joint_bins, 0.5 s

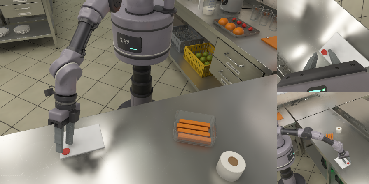R joints -6 84 38 -8 39 75, 765 81 40, 40 6 -91, -90 -14 -41, 45. Torso joints 263. Camera 1034 507 664, -67 -34 -66, -46 89 0

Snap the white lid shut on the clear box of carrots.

127 135 118 124 138 127 105 128
